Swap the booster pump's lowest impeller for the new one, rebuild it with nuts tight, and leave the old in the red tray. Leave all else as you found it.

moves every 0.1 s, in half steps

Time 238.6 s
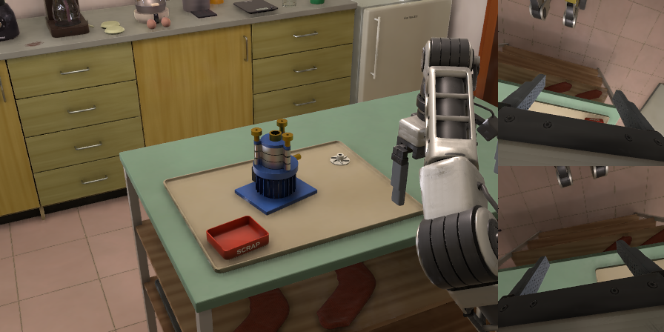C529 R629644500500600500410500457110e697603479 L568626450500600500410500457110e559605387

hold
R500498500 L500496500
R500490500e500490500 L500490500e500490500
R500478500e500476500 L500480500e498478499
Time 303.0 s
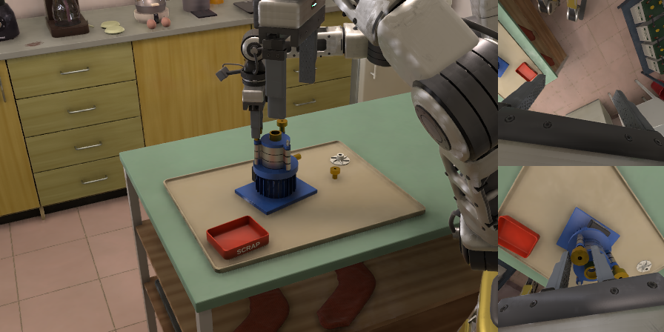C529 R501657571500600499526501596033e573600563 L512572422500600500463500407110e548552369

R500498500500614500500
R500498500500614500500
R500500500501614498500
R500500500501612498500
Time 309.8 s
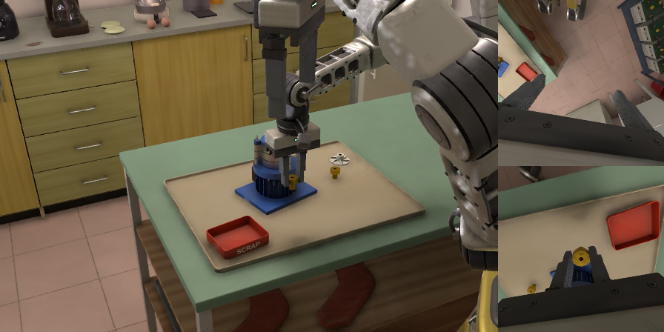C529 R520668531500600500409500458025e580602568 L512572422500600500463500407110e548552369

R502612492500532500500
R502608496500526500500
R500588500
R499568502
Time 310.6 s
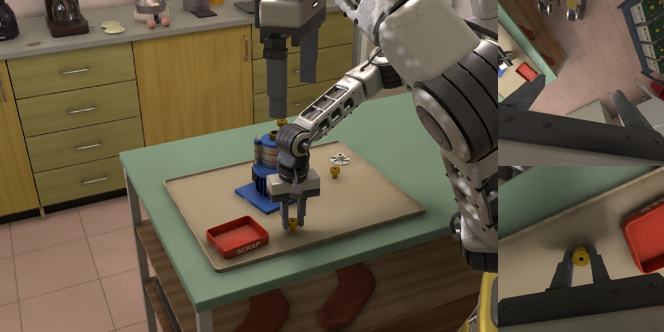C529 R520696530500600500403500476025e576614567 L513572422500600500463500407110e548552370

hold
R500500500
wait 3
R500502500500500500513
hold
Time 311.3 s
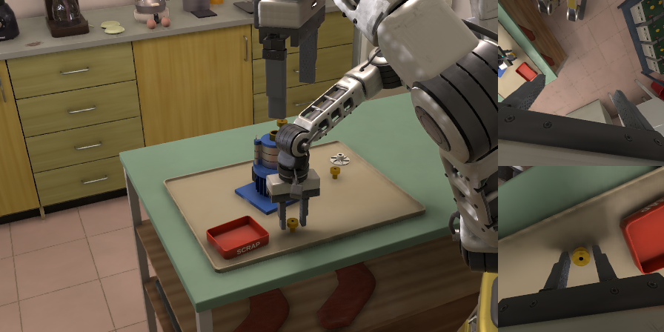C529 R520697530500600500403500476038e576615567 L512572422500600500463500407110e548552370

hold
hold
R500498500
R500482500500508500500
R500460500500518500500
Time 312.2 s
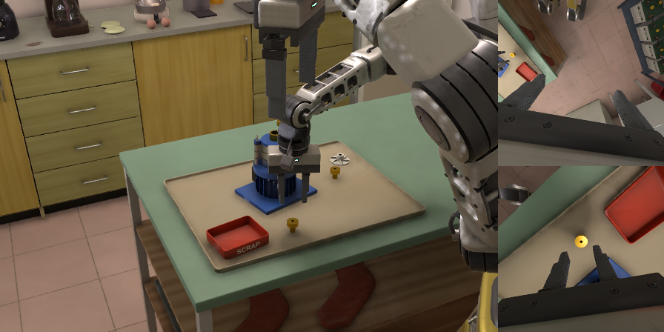C529 R520677530500600500400500502038e580606568 L512572422500600500463500407110e548552370

R500392513501538498500e515450501
R500394525501538498500e520450502
R497404546500540500500e523460504
R498422567500540500500e528472506
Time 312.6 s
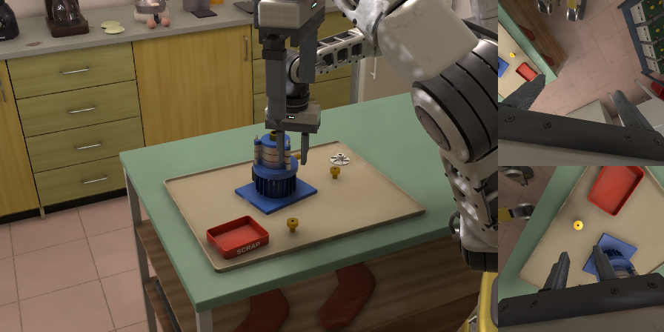C529 R520654536500600500405500531038e584596569 L512572422500600500463500407110e548552370

R497452589500540500500e528486511 Le506496501
R495482605500538500500
R496498612500538500500
R496502612501538498500
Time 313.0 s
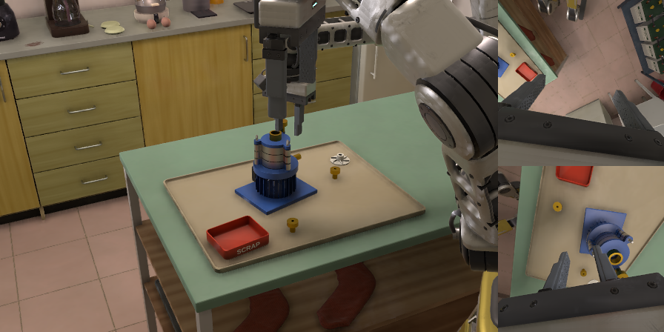C529 R519648554500600499416500554038e590595572 L512572422500600500463500407110e549552370

R494502611501540498500
R495502609500540500500
R497506589502534501500
R499514564502526501500
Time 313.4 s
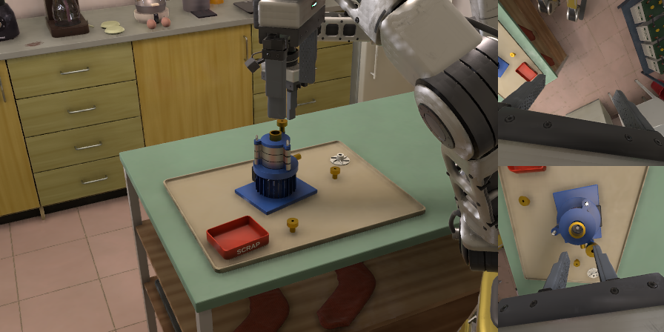C529 R518649579500600499437501578038e589597572 L512572422500600500463500407110e549552370

R498512533502516501500
hold
hold
R500500500
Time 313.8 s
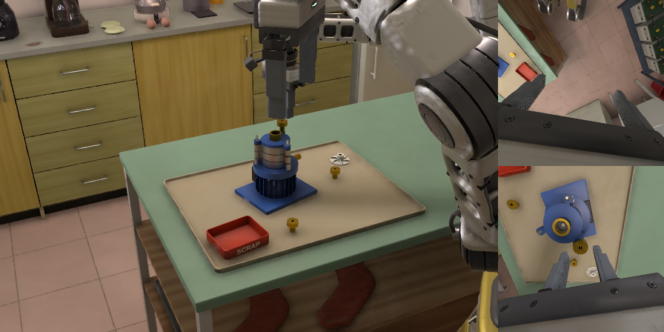C529 R517650583500600500443500582038e589598572 L512572422500600500463500407110e549552370

hold
R498512499
R497526496
R497534496
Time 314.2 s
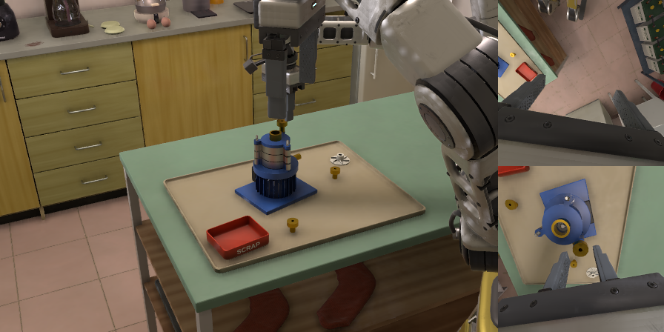C529 R517653583500600500443500582038e589599572 L512572422500600500463500407110e549552370

R498532499500502500500
R500522500500536500500e498498499
R500510500500580500500
R500500500500606500500
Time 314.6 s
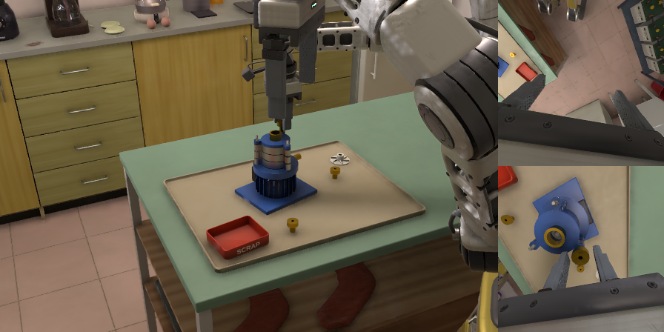C529 R517658583500600500468500595038e588600572 L512572422500600500463500407110e549552370

R500500500500612500500
R500500500500612500500
R498500499500612500500
R500500500500614500500
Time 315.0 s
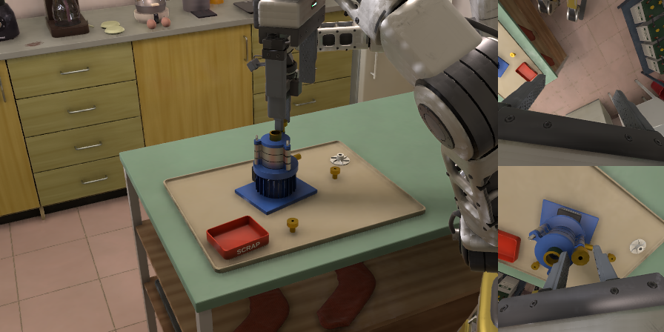C529 R517658583500600500548500588038e588599572 L512572422500600500463500407110e549552370

R500500500500614500500
R500500500500612500500e499490497
R500500500500612500500
R500500500500612500500
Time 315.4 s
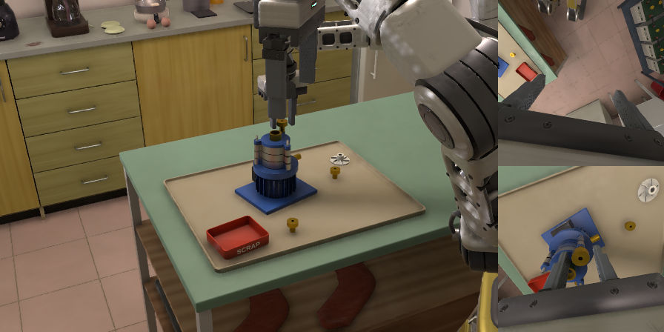C529 R517658583500600500597500524038e588598572 L512572422500600500463500407110e549552370

R500500500500612500500
R500500500500612500500
R500500500500612500500
R500500500500612500500e497488496
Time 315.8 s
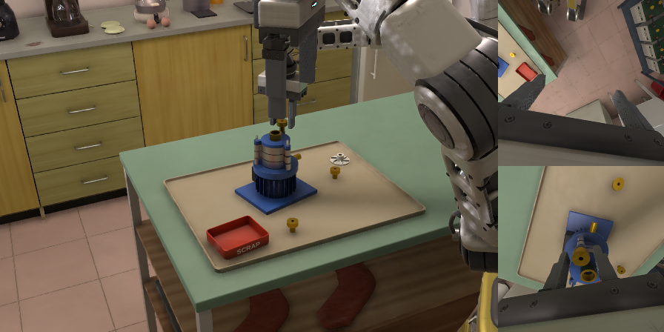C529 R517658583500600500589500454038e588597571 L512572422500600500463500407110e549552370

R500500500498614499500
R500498500500614500500
R501500498500610500500
R498502495498576499500e491472488
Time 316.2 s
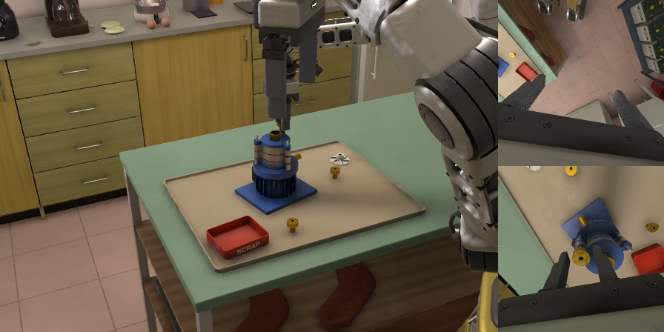C529 R517658583500600500516500401038e588595571 L512572422500600500463500407110e549552370

R499502497498540499500e484446475
R501498503502516501500e489452478
hold
R501500503
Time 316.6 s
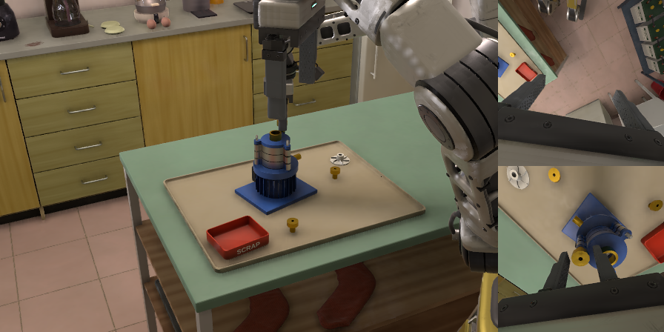C529 R517658583500600500498500400038e586587567 L512572422500600500463500407110e549552370

R499500502498500499471
R500500500
hold
hold
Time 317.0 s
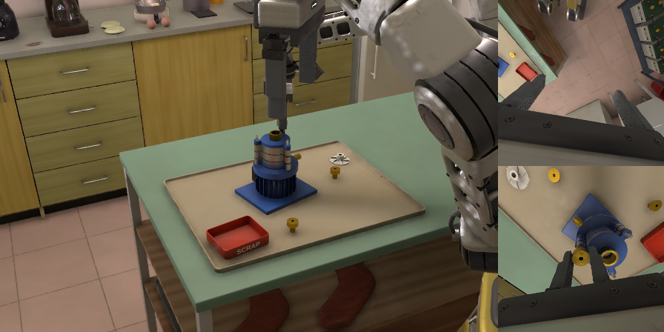C529 R517658583500600499497499400025e586588567 L512572422500600500463500407110e549552370

hold
hold
R500500500502454501500e508522514
R500500500502410501500
R500500500500392500500
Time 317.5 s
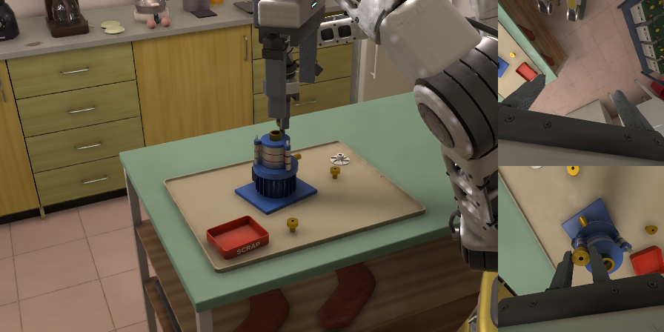C529 R517658583500600500529500404025e587591569 L512572422500600500463500407110e549552370

R500500500500390500500
R500500500500390500500
R500500500500390500500
R500500500500390500500
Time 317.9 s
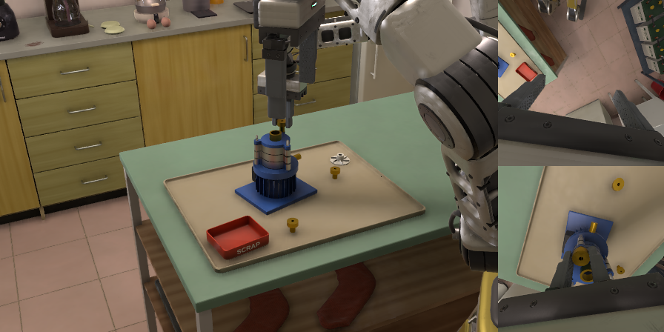C529 R517658583500600500593500464025e587593570 L512572422500600500463500407110e549552370

R500500500500390500500
R500500500500392500500
R500500500500392500500
R501500498500390500500
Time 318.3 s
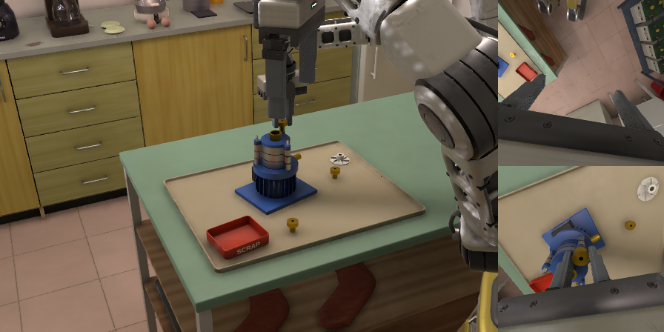C529 R517657583500600500591500542025e588596571 L512572422500600500463500407110e549552370

R501500498500390500500
R503500499500390500500
R502500501500390500500e502502501
R502500501500390500500
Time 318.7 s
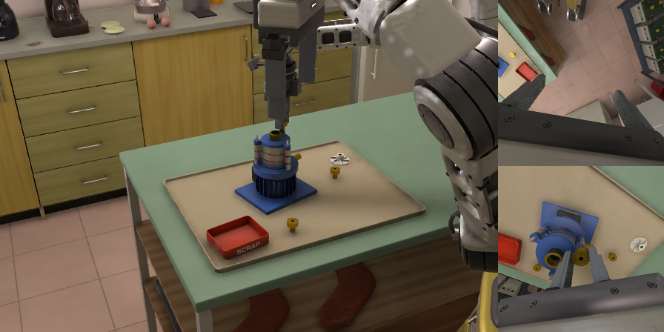C529 R517657583500600500532500595025e588597571 L512572422500600500463500407110e549552370

R502500501500390500500
R502500501500390500500
R502500501500392500500
R502500501500392500500
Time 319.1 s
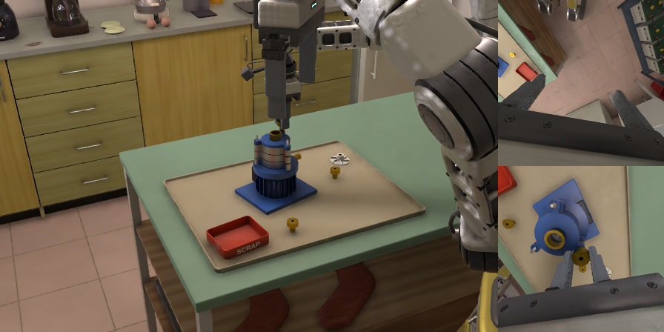C529 R517657583500600500463500593025e588598572 L512572422500600500463500407110e549552370

R502500501500390500500e500498500
R502500501500390500500
R502500501500390500500
R502500501500390500500
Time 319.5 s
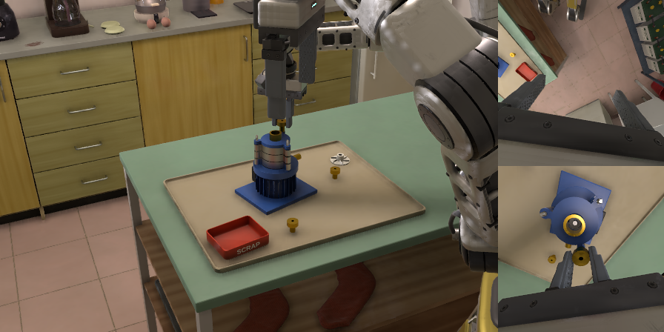C529 R517657583500600500407500538025e588599572 L512572422500600500463500407110e549552370

R502500501500390500500
R502500501500392500500
R502500501500392500500
R502500501500390500500
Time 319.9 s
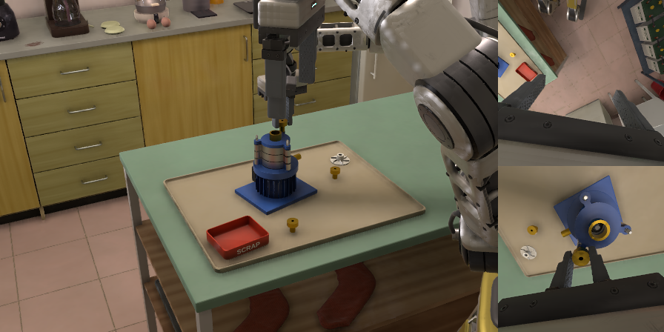C529 R517657583500600500413500451025e588601572 L512572422500600500463500407110e549552370

R502500501500390500500e500498500
R502500501500390500500
R500500500500398500500
R500500500500436500500
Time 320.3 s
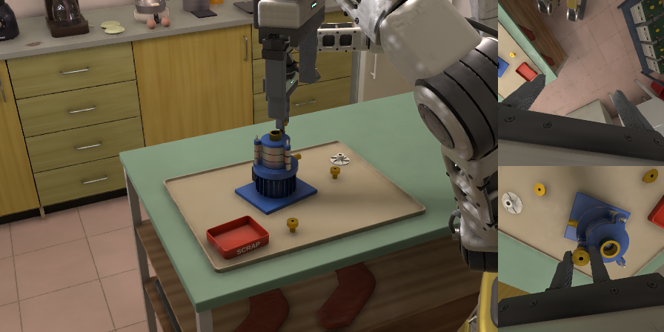C529 R517657583500600500464500407025e588601572 L512572422500600500463500407110e549552370

R500500500500476500500
hold
hold
R500500500500544500510
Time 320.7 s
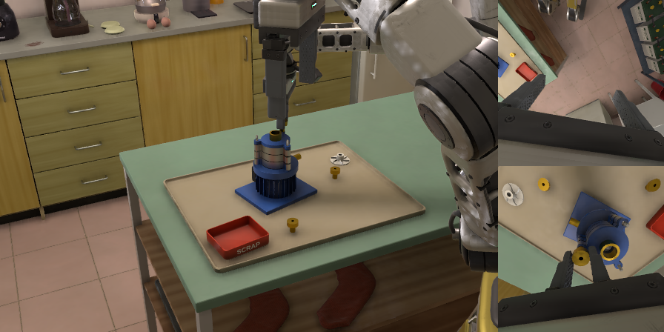C529 R517657583500600500474500403025e588601572 L512572422500600500463500407110e549552370

R500500500500586500508
R500500500500604500500
R500500500500606500500e498494499
R500500500500608500500
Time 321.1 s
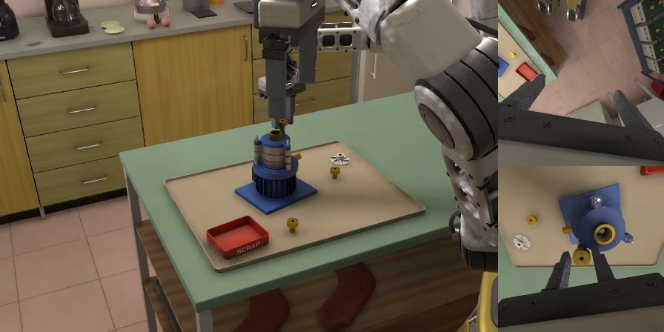C529 R517657583500600500413500451033e588601572 L512572422500600500463500407110e549552370

R500498500500606500500
R500500500500606500500
R500500500500606500500e499488497
R500500500500606500500
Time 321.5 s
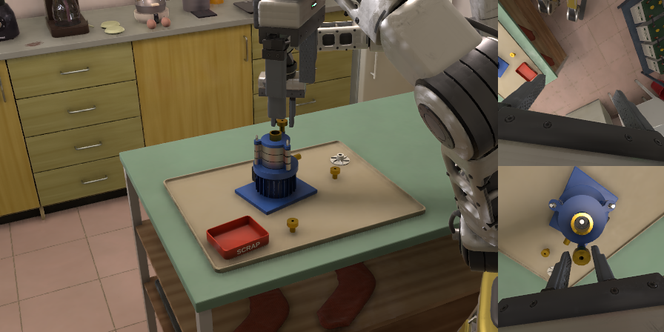C529 R517657583500600500401500517033e588599572 L512572422500600500463500407110e549552370

R498498499500606500500
R500500500500608500500
R500500500500608500500
R500500500500606500500
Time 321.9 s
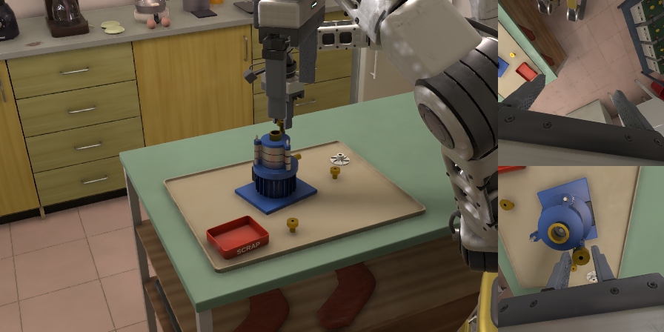C529 R517657583500600500451500587033e588598572 L512572422500600500463500407110e549552370

R500500500500606500500
R500500500500606500500
R500500500500606500500e499488497
R500500500500606500500
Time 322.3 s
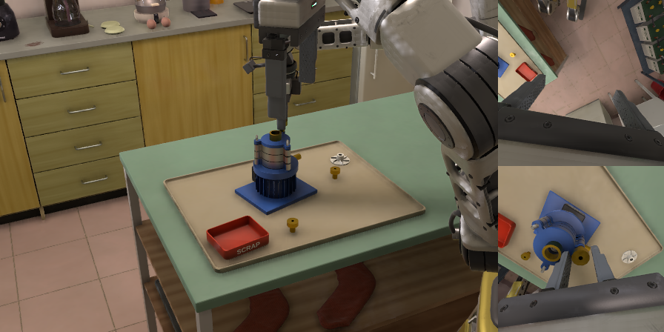C529 R517657583500600500517500599033e588597571 L512572422500600500463500407110e549552370

R500500500500606500500
R500502500500606500500
R500500500500606500500
R500500500500606500500
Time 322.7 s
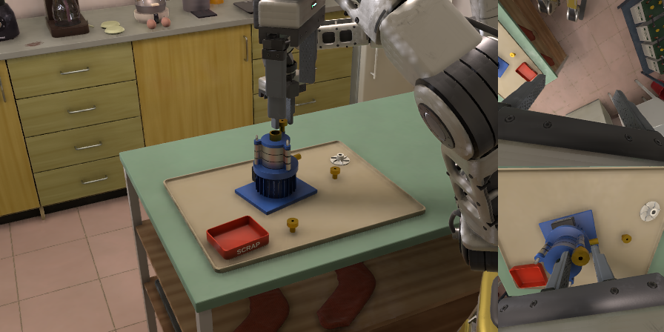C529 R517657583500600500587500550033e588596571 L512572422500600500463500407110e549552370

R500500500500608500500e497490496
R500500500500608500500
R500498500500606500500
R500500500500606500500
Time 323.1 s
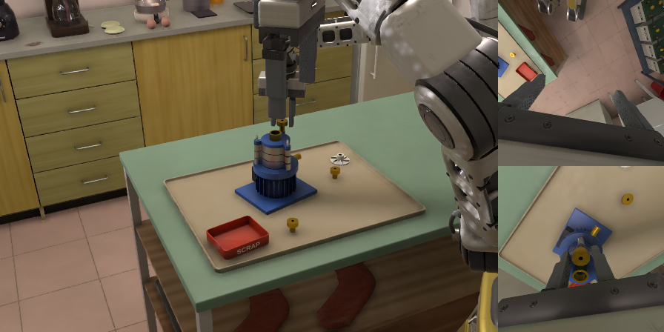C529 R517657583500600500599500483033e588594571 L512572422500600500463500407110e549552370

R500500500500606500500
R500500500500606500500e496488495
R500500500498606499500
R500500500498606499500
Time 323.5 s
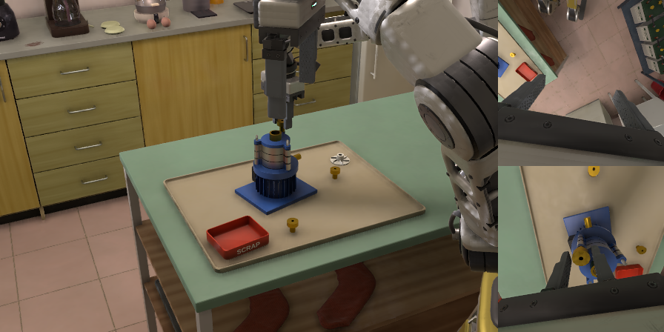C529 R517657583500600500550500413033e587593570 L512572422500600500463500407110e549552370

R500500500500600500500
R500500500500570500500
R500500500500526500487
R500500500500468500500
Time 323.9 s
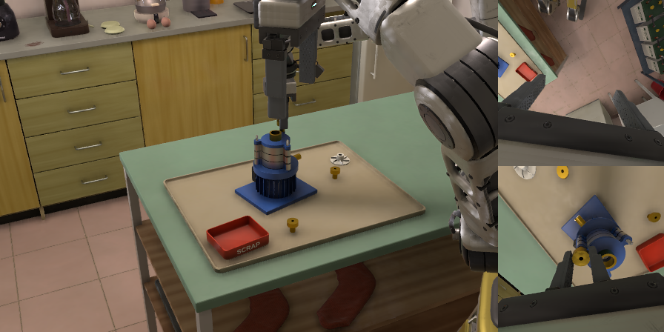C529 R517657583500600500515500401025e587592569 L512572422500600500463500407110e549552370

R500500500500420500492
R500500500500396500500
R500500500500392500500e502504501
R500500500500394500500
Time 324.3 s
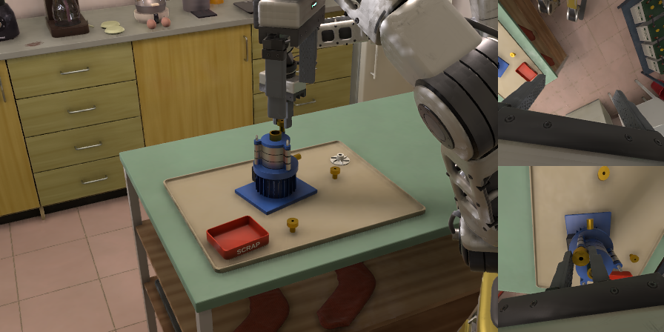C529 R517657583500600500578500437025e587593570 L512572422500600500463500407110e549552370

R500500500500394500500
R500500500500392500500
R500500500500392500500
R501500498500394500500
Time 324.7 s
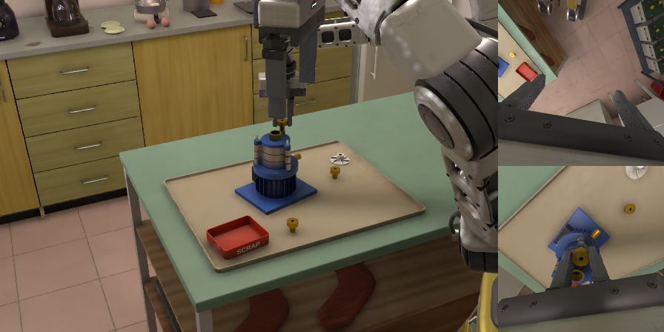C529 R517657583500600500599500511025e588595571 L512572422500600500463500407110e549552370

R501500498500394500500
R500500500500392500504e502502501
R500500500500392500500
R502500501500394500500
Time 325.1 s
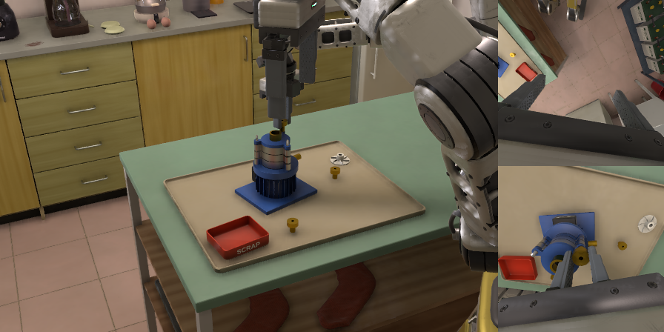C529 R517657583500600500562500578024e588596571 L512572422500600500463500407110e549552370

R502500501500394500500
R502500501500394500500
R502500501500394500500
R502500501500392500500e500498500
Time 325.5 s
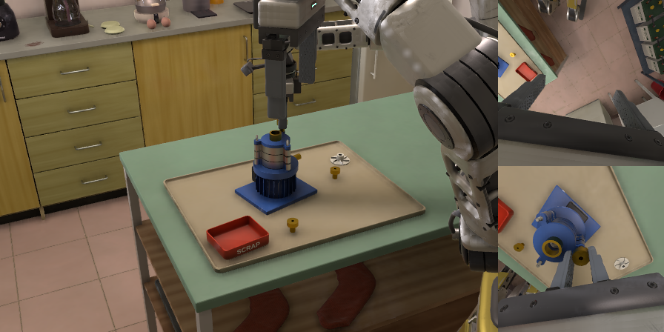C529 R517657583500600500489500599024e588598572 L512572422500600500463500407110e549552370

R502500501500392500500
R502500501500394500500
R502500501500394500500
R502500501500392500500
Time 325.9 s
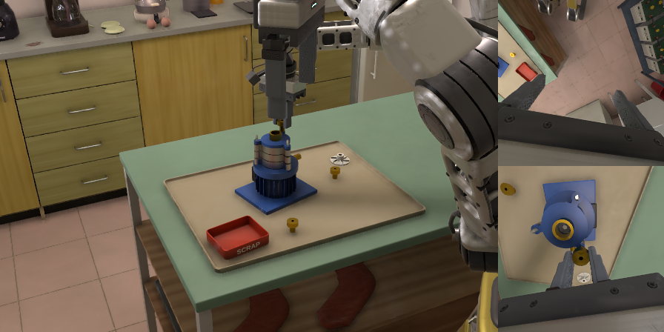C529 R517657583500600500422500562024e588599572 L512572422500600500463500407110e549552370

R502500501500392500500
R502500501500394500500
R502500501500394500500
R502500501500394500500e500498500
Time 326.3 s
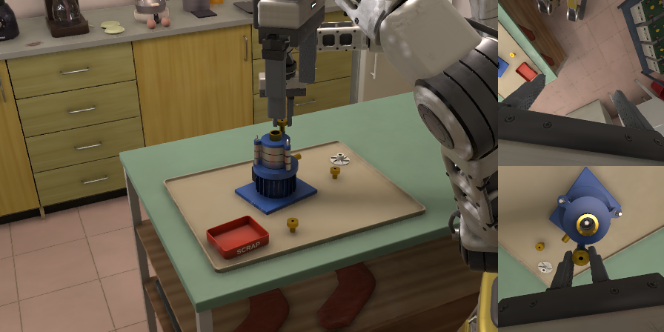C529 R517657583500600500401500489024e588600572 L512572422500600500463500407110e549552370

R502500501500392500500
R502500501500392500500
R502500501500394500500
R502500501500394500500
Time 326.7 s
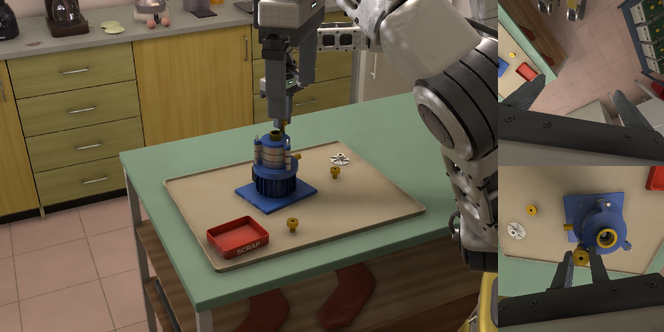C529 R517657583500600500431500428024e588601572 L512572422500600500463500407110e549552370

R502500501500400500500
R502500501500436500500
hold
hold
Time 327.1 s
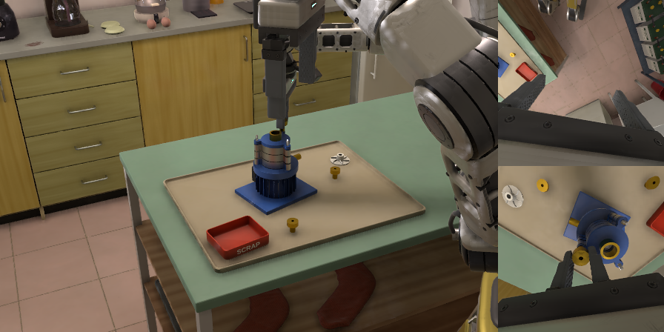C529 R517657583500600500472500404024e588602572 L512572422500600500463500407110e549552370

hold
R502500501500546500510
R502500501500594500500e498492499
R500500500500614500500
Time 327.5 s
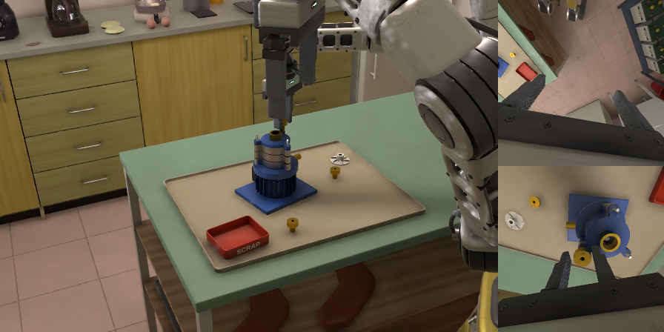C529 R517657583500600500434500425034e589601572 L512572422500600500463500407110e549552370

R498498499500614500500
R498500499500614500500
R500500500500614500500
R500500500500614500500e499490497
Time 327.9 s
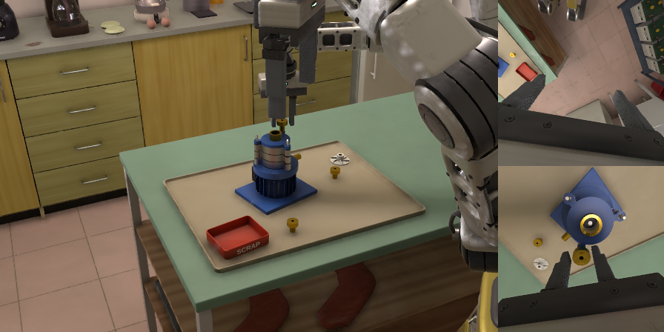C529 R517657583500600500400500499034e588600572 L512572422500600500463500407110e549552370

R500500500500614500500
R498498499500612500500
R500500500500612500500
R500500500500614500500
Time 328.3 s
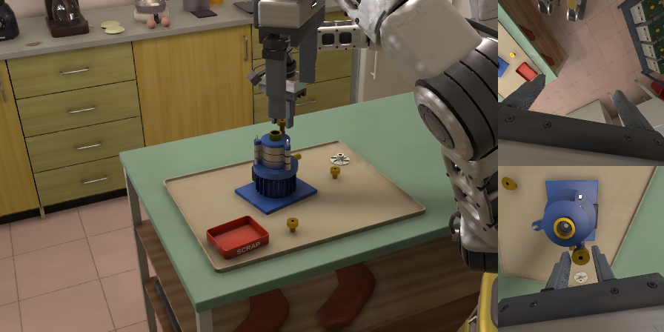C529 R517657583500600500432500573034e588599572 L512572422500600500463500407110e549552370

R500500500500614500500
R500500500500614500500e499488497
R500500500500614500500
R500500500500614500500
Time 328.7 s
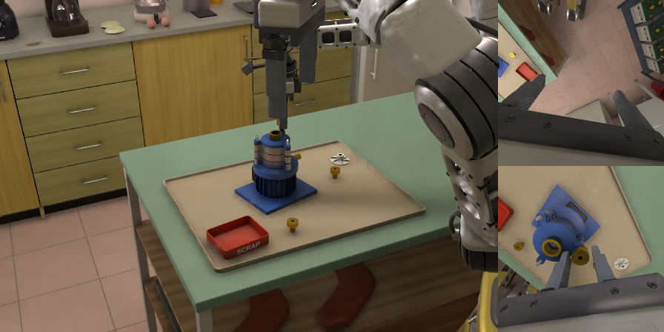C529 R517657583500600500509500600034e588597571 L512572422500600500463500407110e549552370

R501500498500614500500
R500500500500614500500
R500500500500612500500
R500500500501612498500e496490495
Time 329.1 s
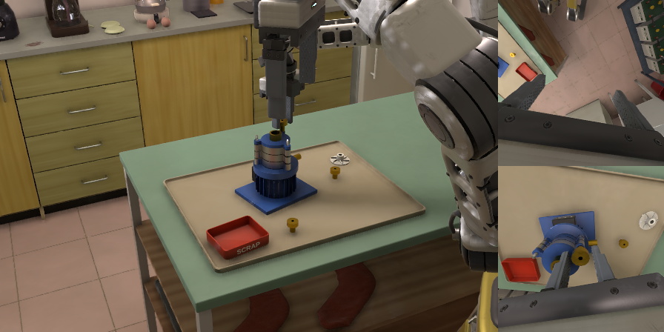C529 R517657583500600500580500561034e588597571 L512572422500600500463500407110e549552370

R500500500501614498500
R500500500500614500500
R500500500500614500500
R500500500500614500500
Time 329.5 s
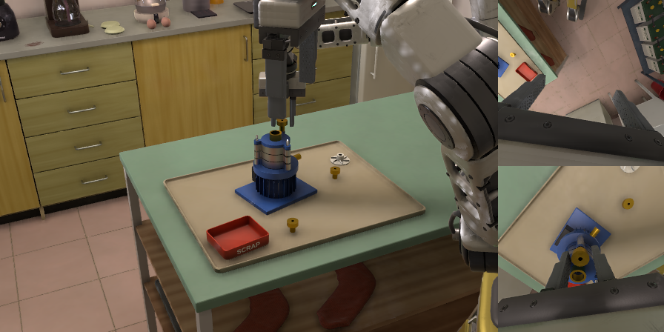C529 R517657583500600500598500481034e588595571 L512572422500600500463500407110e549552370

R498500499500614500500e498486495
R500500500500614500500
R500498500500614500500
R500500500500612500500
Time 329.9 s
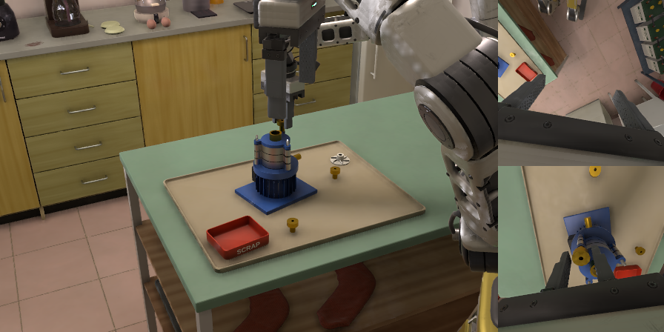C529 R517657583500600500552500414034e587593570 L512572422500600500463500407110e549552370

R500500500500606500500
R500500500500572500500
R500500500500528500486
R500500500500468500500
